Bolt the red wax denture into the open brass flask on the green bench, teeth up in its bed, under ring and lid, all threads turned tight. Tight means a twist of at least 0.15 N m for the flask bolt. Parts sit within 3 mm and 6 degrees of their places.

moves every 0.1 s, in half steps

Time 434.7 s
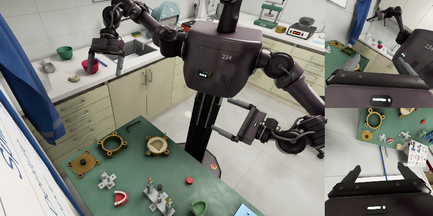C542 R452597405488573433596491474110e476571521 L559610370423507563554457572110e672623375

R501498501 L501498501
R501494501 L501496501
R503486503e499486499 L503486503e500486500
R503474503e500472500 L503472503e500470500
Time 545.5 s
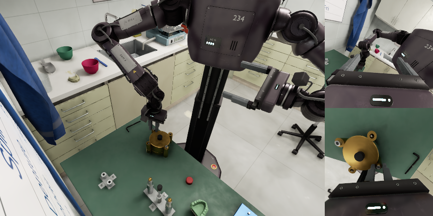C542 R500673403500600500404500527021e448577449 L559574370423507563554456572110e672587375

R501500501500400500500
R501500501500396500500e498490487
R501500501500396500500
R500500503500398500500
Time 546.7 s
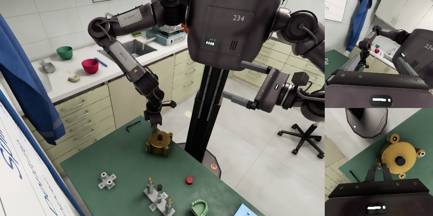C542 R501673403500600500528500404021e447571444 L559574370423507563554456572110e672587375

hold
hold
hold
hold
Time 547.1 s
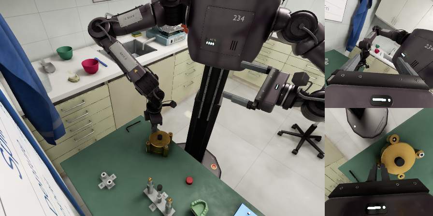C542 R501673403500600500528500404011e447571444 L559574370423507563554456572110e672587375

hold
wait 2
R500500503500538500500
R500500503500576500500
R500500503500586500500e503506500
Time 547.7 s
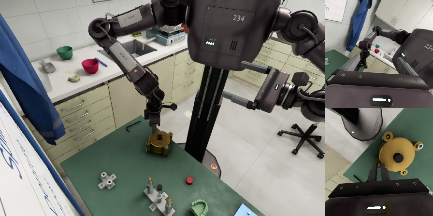C542 R501673403500600500500500400011e447572445 L559574370423507563554456572110e672587375

R500500503500586500500
R501500501500590500500
R500500500500590500500
R499500501500590500500
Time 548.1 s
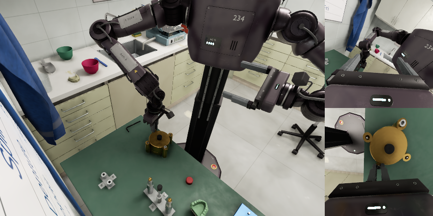C542 R501673403500600500438500422011e447574446 L559574370423507563554457572110e672587375

R499502501500588500500
R499502501500590500500e501504501
R499502501500588500500
R499502501500578500500
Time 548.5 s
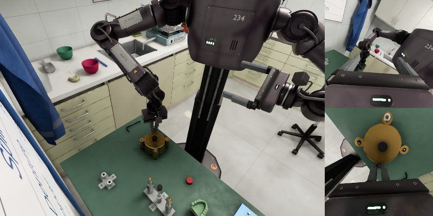C542 R501673403500600500403500477011e448575447 L559574370423507563555457572110e672587375

R497502503500568500500
R499502504500554500500
R499502504500544500500
R500502503500534500500
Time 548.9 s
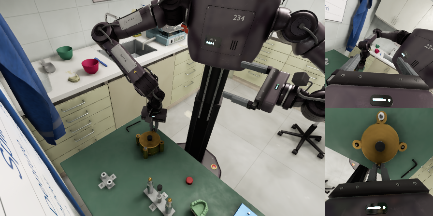C542 R501673403500600500402500521011e448577448 L559574370423507563554456572110e672587375

R500502503500526500500
hold
R500502503500504500500
hold
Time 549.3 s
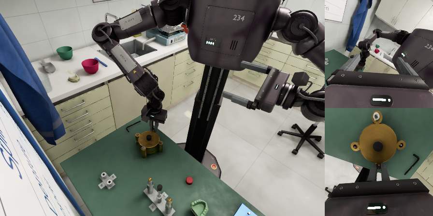C542 R501673403500600500405500533011e448577449 L559574370423507563554456572110e672587375

hold
hold
R500502503500510500500
R500502503500520500500
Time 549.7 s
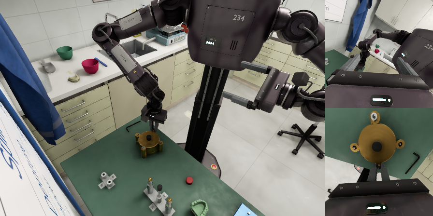C542 R501673403500600500407500538011e448577449 L559574370423507563554456572110e672587375

R500502503500522500500
R500502503500520500500
R500502503500514500500
R500502503500510500500e499498496
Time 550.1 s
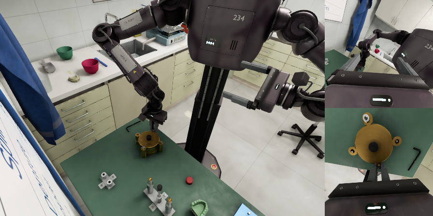C542 R501673403500600500413500550011e448578449 L559574370423507563554457572110e672587375

Re497496494
hold
R500502503500500500500
hold
hold
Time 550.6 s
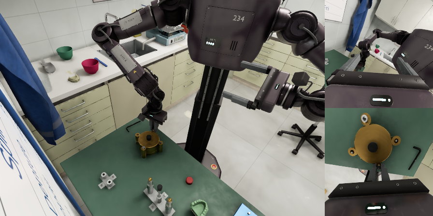C542 R501673403500600500414500552011e448577449 L559574370423507563554457572110e672587375

R500502503500510500500
R500502503500522500500
R500502503500522500500
R500502503500518500500
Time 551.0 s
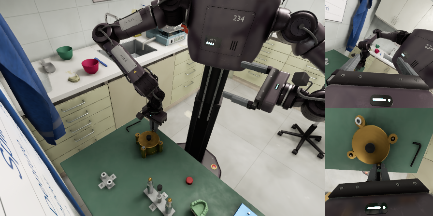C542 R501673403500600500422500563011e448577449 L559574370423507563554457572110e672587375

R500502503500514500500
R499502501500512500500
hold
hold
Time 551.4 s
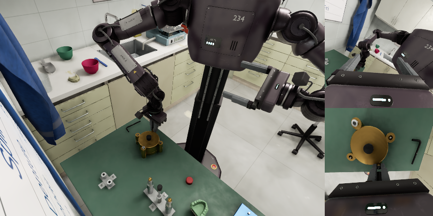C542 R501673403500600500426500568011e448578449 L559574370423507563554456572110e672587375

hold
hold
hold
R499502501500500500510
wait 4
R500502503500500500500
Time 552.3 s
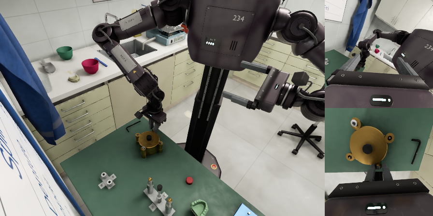C542 R501673403500600500427500568021e448578449 L559574370423507563554457572110e672587375

R500502503500480500500
R500502503500442500500
R500502503500416500500
R501502504500408500500e498490487
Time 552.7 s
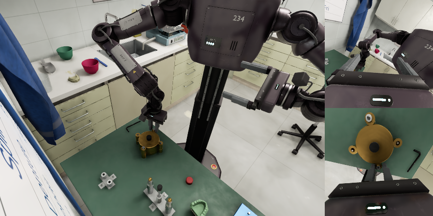C542 R501673403500600500407500537021e448577449 L559574370423507563554456572110e672587375

R500502506500406500500
R500502500500406500500
R500502500500430500479
R501502499499468501500
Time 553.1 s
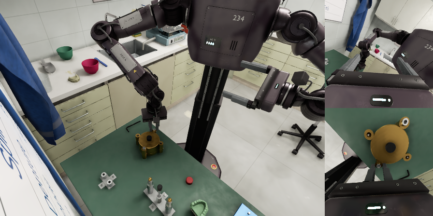C542 R501673404500600500403500474021e448575447 L559574370423507563554457572110e672587375

R501502499
hold
R501502499500500500500
hold
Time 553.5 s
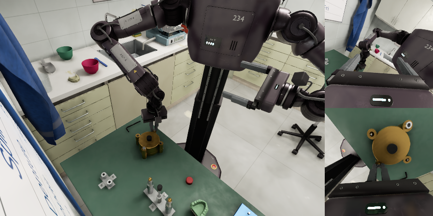C542 R501673403500600500405500470011e448575447 L559574370423507563554456572110e672588375

R501502501499502499500
R500502500499510499500
R500502500500518500500
R500502500500524500500
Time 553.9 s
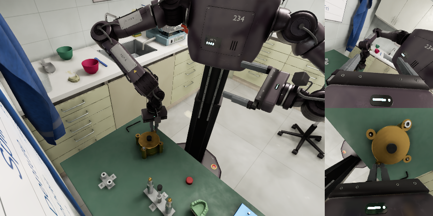C542 R501673403500600500403500475011e448575447 L559574370423507563554457572110e672588375

R499502501500528500500
R499502501500528500500
R499502501500526500500
R500502503500522500500
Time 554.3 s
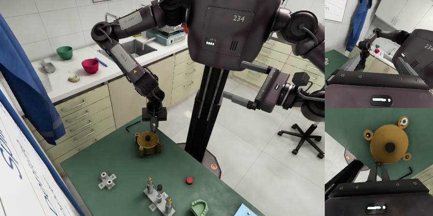C542 R501673403500600500400500494011e448576448 L559574370423507563554456572110e672588375

R500502503500520500500
R500502503500518500500
R500502503500516500500
hold
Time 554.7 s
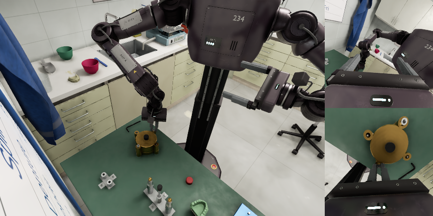C542 R501673403500600500400500507011e448577448 L559574370423507563554457572110e672588375

hold
R500502503500502500515
hold
hold
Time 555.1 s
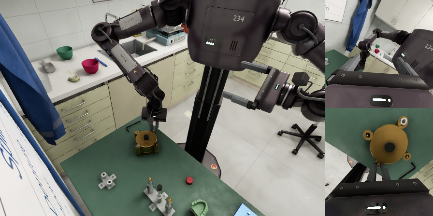C542 R501673403500600500400500507021e448577448 L559574370423507563554456572110e672588375

hold
R500498503500502500514
R499484501e497488494
R497468497500504500500
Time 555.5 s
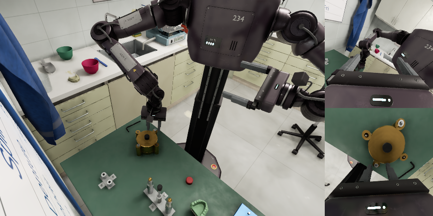C542 R500670403500600500400500509040e448575448 L559574370423507563554456572110e672587375

R487470482500516500500
R477484464500526500500
R471494455500530500500
R469500457500530500500
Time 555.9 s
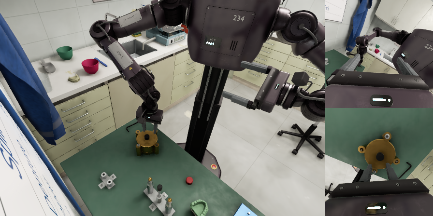C542 R495667395500600500404500528040e447574446 L559574370423507563554456572110e672587375

R475508465500524500500
R484516479500516500500
R493522490
R499524499
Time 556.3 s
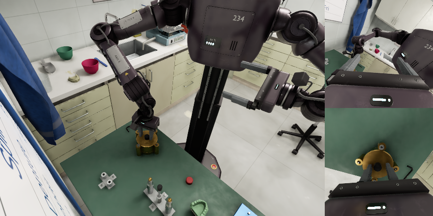C542 R492671390500600500407500537040e448575444 L559574370423507563554456572110e672587375

R500514503
R500504503
hold
R500500503500500500460
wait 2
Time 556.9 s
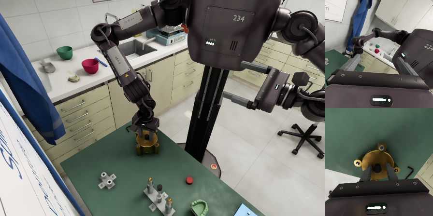C542 R492673390500600500407500537040e449576444 L559574370423507563554456572110e672587375

hold
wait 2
R500500503
hold
hold
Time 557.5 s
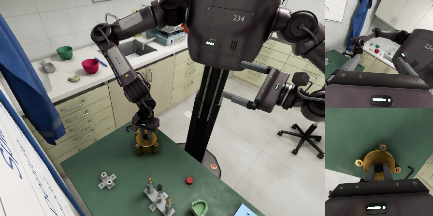C542 R492673390500600500407500537023e449576444 L559574370423507563554456572110e672587375

R504500501500484500500
R510500501500468500500
R513500501500462500500
R513500501500462500500
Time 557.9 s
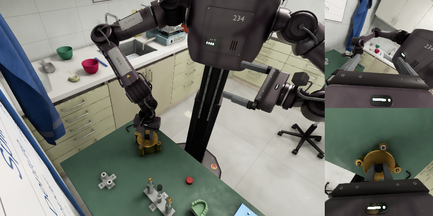C542 R494673390500600500401500515023e449576442 L559574370423507563554456572110e672587375

R513500501500462500500e501494484
R511500500497460500500
R511500500497460500500
R511500500500462500500
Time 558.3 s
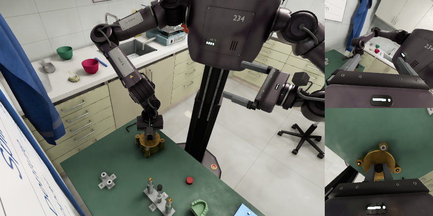C542 R497673390500600500401500485023e449575440 L559574370423507563554457572110e672587375

R511500500500462500500
R511500500500462500500
R511500500500462500500
R511500500499462499500
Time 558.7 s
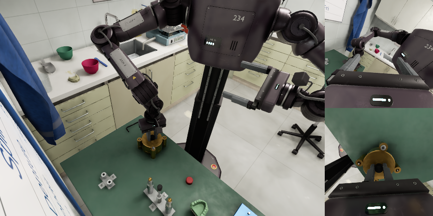C542 R499673389500600500410500457023e450576437 L559574370423507563554456572110e672587375

R510500501499462499500
R511500500499462499500
R511500500500462500500
R513500498500462500500e504494482
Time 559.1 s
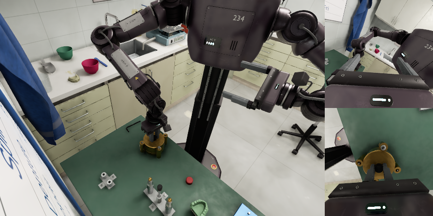C542 R502673389500600500426500432023e451575435 L559574370423507563554457572110e672587375

R511500500500462500500e503494486
R511500500499466499500e503494489
R507500501499480499500e503496491
hold
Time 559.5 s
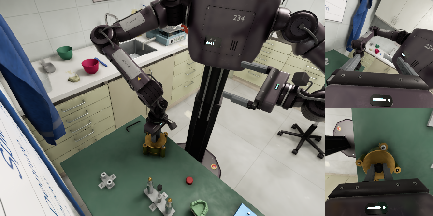C542 R503673389500600500441500419023e452574433 L559574370423507563554456572110e672587375

hold
R501500501500500500515
hold
hold
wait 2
